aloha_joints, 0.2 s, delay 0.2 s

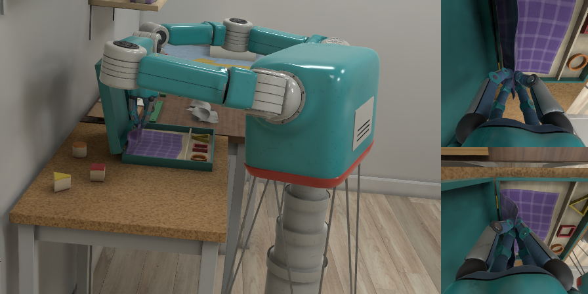R joints 98 21 -75 66 94 -90 -96, 524 -3 99, 1 0 -100, -94 33 -1, 0, tips 0 -6 125, 7 0 128, 0 7 128, -6 0 127. L joints 92 50 -74 105 -84 88 -36, 454 147 100, 1 1 -100, -34 -94 -1, 2, tips 0 7 125, 11 0 125, 0 -9 125, -5 0 127. Torso joints 313. Base. Camera -427 1554 634, 39 -86 -33, -89 -44 10
[1.602, 0.879, -1.293, 1.826, -1.473, 1.542, -0.633, 0.02, 0.000, 0.007, 0.125, 0.011, 0.000, 0.125, 0.000, -0.009, 0.125, -0.005, 0.000, 0.127, 1.717, 0.363, -1.302, 1.150, 1.638, -1.569, -1.675, 0.00, 0.000, -0.006, 0.125, 0.007, 0.000, 0.128, 0.000, 0.007, 0.128, -0.006, 0.000, 0.127, 0.313, 0.000, 0.000, 0.000]

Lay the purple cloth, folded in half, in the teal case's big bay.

[1.571, 0.842, -1.354, 1.978, -1.630, 1.496, -0.447, 0.00, 0.000, -0.009, 0.116, -0.009, 0.000, 0.114, 0.000, 0.010, 0.114, 0.015, 0.000, 0.116, 1.628, 0.479, -1.328, 1.461, 1.525, -1.451, -1.495, 0.00, 0.000, 0.007, 0.117, -0.017, 0.000, 0.115, 0.000, -0.017, 0.116, 0.016, 0.000, 0.116, 0.313, 0.000, 0.000, 0.000]
